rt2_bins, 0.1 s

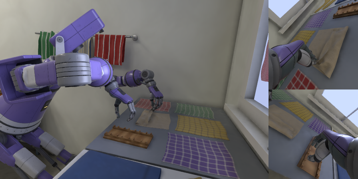R 469 -57 859, 0 0 -100, 99 -15 0, 40, tips 15 19 125, 21 74 125, 4 75 125, -12 75 122. L 611 241 819, -2 2 -100, -72 69 3, 0, tips 14 -42 124, 21 -50 126, 5 -47 126, -12 -47 122. Base. Camera 593 -818 1157, -11 97 -21, 99 12 6

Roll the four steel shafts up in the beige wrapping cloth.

0 128 128 128 128 128 128 147 128 128 128 128 128 128 128 128 128 128 128 128 128 129 131 130 130 137 255 128 128 128 128 128 128 128 128 128 128 128 128 128 128 128
